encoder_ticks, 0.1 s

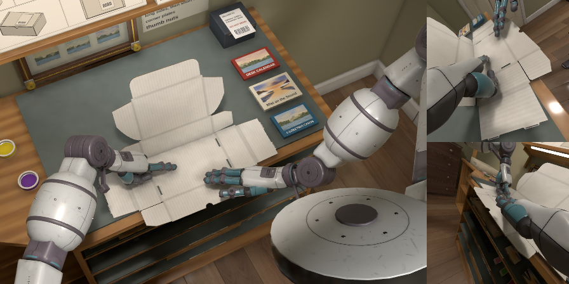R joints -48 138 23 132 146 35 -48, 503 -90 818, 9 27 -96, 71 65 25, 28, tips 72 128 92, 38 177 119, 4 176 140. L joints 75 46 -58 95 86 -72 -50, 684 178 820, -1 12 -99, -4 99 12, 0, tips 37 -102 107, 37 -182 113, 7 -50 80. Torso joints 462. Base. Camera -50 345 2261, 45 -26 -85, -46 -89 3
1502,3617,2306,3548,3715,2450,1504,28,72,128,92,38,177,119,4,176,140,2896,2567,1386,3129,3027,1224,1480,0,37,-102,107,37,-182,113,7,-50,80,462,0,0,2048

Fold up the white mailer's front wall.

1469,3587,2283,3602,3661,2517,1474,33,73,128,92,37,177,120,6,187,130,2905,2560,1369,3129,2995,1213,1499,0,36,-102,108,37,-175,122,7,-50,80,461,0,0,2048
